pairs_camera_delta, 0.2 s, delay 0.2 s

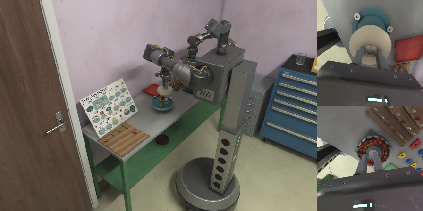R 289 -299 2156, 0 84 54, -18 -54 82, 19. L 53 -152 1936, 0 84 55, -44 -49 75, 35. Base. Camera 1121, 0 -84 -55

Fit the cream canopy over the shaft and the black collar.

R: position x=+0 y=+0 z=+0 | L: position x=-21 y=+8 z=-9 rotation rx=-0.1 ry=+0.0 rz=+0.0 grip=-8 | base forward=+0 left=+0 turn_left=+0.0
